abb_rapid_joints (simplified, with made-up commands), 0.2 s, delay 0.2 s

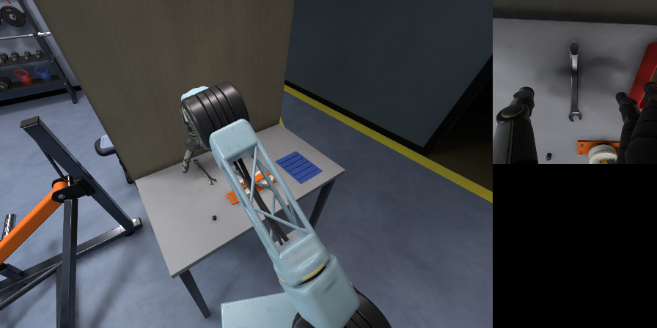R joints -29 51 -15 73 13 58 79, 826 296 64, 0 0 -100, 41 -91 0, 152, tips 0 -89 177, 30 120 160, 0 89 178, -30 120 161. Torso joints 482. Camera 22 191 789, 72 -11 -69, -15 -99 0
MoveAbsJ [-29.5,51.2,-14.7,72.9,13.5,57.7,78.7], v10, fine, tool0;
g_MoveTo 152.3;
Set_thumb [0.0,-89.5,177.3];
Set_index [30.3,120.2,160.3];
Set_middle [0.0,89.3,178.3];
Set_ring [-30.3,120.4,160.9];
Set_torso [482.4];

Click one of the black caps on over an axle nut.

MoveAbsJ [-29.4,48.2,-12.9,78.5,11.7,54.6,72.0], v150, fine, tool0;
g_MoveTo 148.1;
Set_thumb [0.0,-86.0,175.4];
Set_index [30.3,124.7,157.4];
Set_middle [0.0,82.4,177.9];
Set_ring [-30.3,125.0,157.3];
